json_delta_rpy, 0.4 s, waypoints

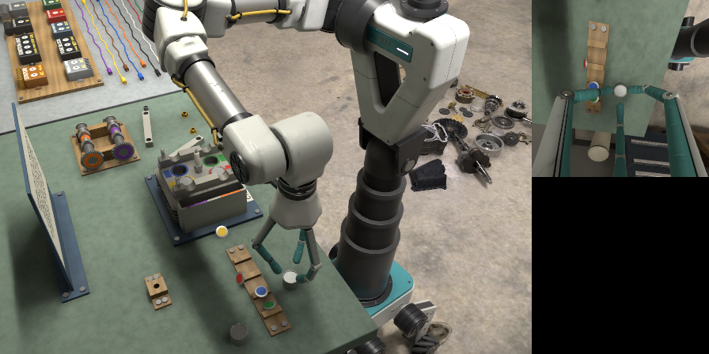R 406 150 51, 0 0 -100, -87 50 0, 34, tips 0 -23 199, 20 12 200, -21 12 199. Camera 760 571 777, -42 -60 -68, -82 57 0

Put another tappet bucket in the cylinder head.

{"arm": {"position": {"x": 0.2, "y": 0.1, "z": -5.8}, "rotation": {"roll": 0.2, "pitch": 0.0, "yaw": 0.0}, "grip": 0.24, "thumb": {"thumb_x": 0.0, "thumb_y": -5.0, "thumb_z": 0.0}, "index": {"index_x": 4.0, "index_y": 2.0, "index_z": -1.0}, "middle": {"middle_x": -4.0, "middle_y": 2.0, "middle_z": 0.0}}}
